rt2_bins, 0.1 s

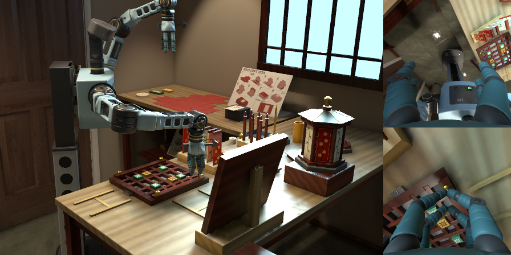R 437 -399 64, 1 1 -100, 5 -100 -1, 0, tips 19 -7 131, 19 8 131, -19 9 131, -19 -6 132. L 396 113 503, 0 0 -100, 0 -100 0, 112, tips 19 66 131, 19 -66 131, -19 -66 131, -19 66 131. Base. Camera 96 -1971 765, 19 93 -30, 98 -20 2

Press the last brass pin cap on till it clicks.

0 128 128 128 128 128 128 255 128 128 128 128 128 128 128 128 128 128 128 128 128 128 128 128 128 128 0 128 128 128 128 128 128 128 128 128 128 128 128 128 128 128
